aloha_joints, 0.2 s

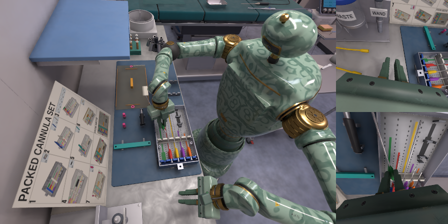R joints 96 19 -80 85 -121 103 118, 535 -16 79, -3 24 -97, -100 -10 1, 12. L joints 99 73 -87 114 90 -57 -144, 577 299 124, 63 -30 -71, -44 -90 -1, 14. Torso joints 255. Base. Camera 698 327 727, -27 -51 -82, -93 36 9
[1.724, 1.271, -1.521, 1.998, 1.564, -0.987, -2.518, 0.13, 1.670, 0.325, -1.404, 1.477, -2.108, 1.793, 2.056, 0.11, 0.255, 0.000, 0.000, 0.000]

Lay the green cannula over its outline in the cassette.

[1.724, 1.271, -1.521, 1.998, 1.564, -0.986, -2.519, 0.13, 1.668, 0.153, -1.400, 1.311, -2.157, 1.768, 2.201, 0.00, 0.255, 0.000, 0.000, 0.000]
